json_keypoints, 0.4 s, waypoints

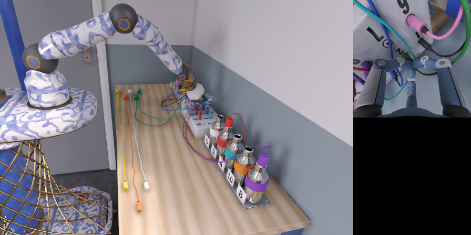R 750 67 86, 61 24 -76, 68 32 65, 1, tips 0 -6 131, 8 4 134, -9 4 134. Base. Camera 320 -914 559, 25 85 -47, 97 -25 6
{"arm": {"points": [676.6, 38.3, 176.2, 742.6, 63.9, 78.8, 756.8, 70.5, 92.3], "thumb": [0.0, -6.4, 131.2], "index": [8.0, 3.9, 133.7], "middle": [-8.9, 3.7, 133.8]}, "base": [0.0, 0.0, 0.000]}

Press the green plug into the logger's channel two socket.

{"arm": {"points": [677.0, 38.2, 178.3, 741.2, 62.9, 79.1, 759.2, 71.4, 96.3], "thumb": [0.0, -13.9, 132.4], "index": [11.1, 6.6, 132.1], "middle": [-11.4, 6.4, 132.2]}, "base": [-0.2, 0.0, 0.000]}
